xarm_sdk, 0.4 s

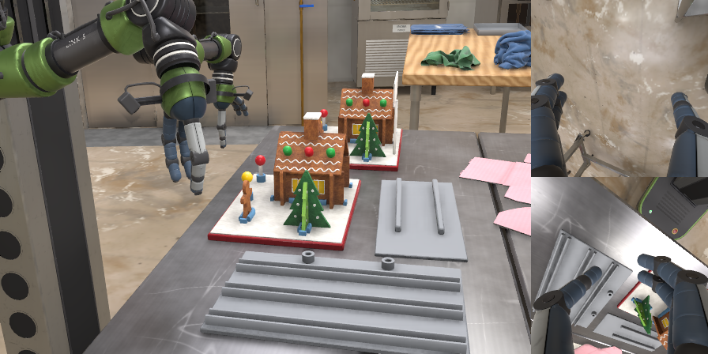R 347 -292 1042, 0 0 -100, -62 79 0, 44, tips 0 -31 146, 12 30 147, -12 30 147. L 134 597 859, 6 38 -92, -14 -91 -39, 126, tips 0 75 145, 12 -74 147, -12 -74 147. Base. Camera 653 -1046 1334, -24 91 -35, 97 24 -3
right.set_servo_cartesian([346.7, -291.7, 1042.1, -179.9, -0.1, -141.8])
right.set_gripper_position(294)
right.move_thumb(0.0, -30.8, 145.8)
right.move_index(11.5, 30.0, 146.8)
right.move_middle(-11.5, 30.0, 146.9)
left.set_servo_cartesian([133.6, 596.7, 859.3, -157.2, 0.1, -8.7])
left.set_gripper_position(850)
left.move_thumb(0.0, 75.2, 145.4)
left.move_index(11.5, -74.1, 146.5)
left.move_middle(-11.5, -74.1, 146.5)
base.move(0.0, 0.0, 0.0)

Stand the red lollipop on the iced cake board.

finish()
